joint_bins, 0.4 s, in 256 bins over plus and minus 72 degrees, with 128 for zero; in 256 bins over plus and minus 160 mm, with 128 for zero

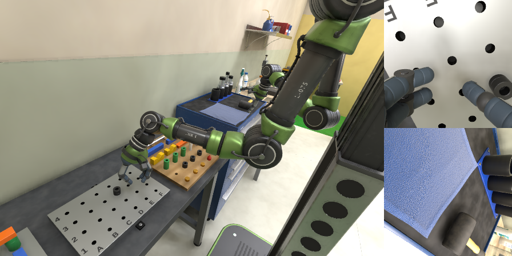R joints 31 -21 137 0 -108 -1, 382 -395 1094, 65 -37 -67, 58 -33 74, 126, tips 0 -75 146, 12 74 147, -12 74 147. L joints 15 3 90 -31 -69 -124, 495 388 926, -1 -2 -100, 41 91 -2, 29, tips 0 23 145, 12 -22 147, -12 -23 147. Torso joints 802. Base. Camera 80 728 1439, 45 -76 -47, -82 -56 11

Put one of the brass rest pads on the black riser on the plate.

128 128 128 128 128 128 255 128 128 128 128 128 128 128 128 128 104 105 150 127 130 128 58 128 128 128 128 128 128 128 128 128 128 128 128 128
